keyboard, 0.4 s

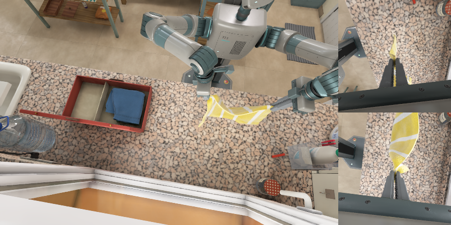R 174 735 324, 24 97 -4, -17 0 -99, 5. L 471 736 272, -17 98 3, -17 0 -99, 6. Base. Camera 1987, 1 95 32, 100 -1 0

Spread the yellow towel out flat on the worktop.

R> a9 f3 s13 k2 j1 x2 L> a6 f3 s14 k2
